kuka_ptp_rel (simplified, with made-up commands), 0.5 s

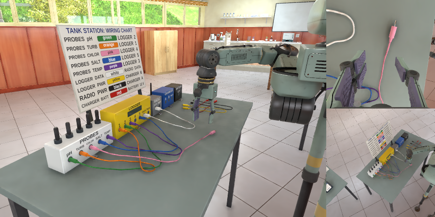R joints 89 106 -74 137 112 -89 147, 525 -84 87, 1 0 -100, -99 11 -1, 56. Torso joints 619. Base. Camera 275 750 436, 44 -83 -34, -89 -47 0

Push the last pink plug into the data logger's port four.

PTP_REL {A1 8.06, A2 -2.32, A3 -2.36, A4 3.14, A5 -3.10, A6 0.86, A7 3.35}
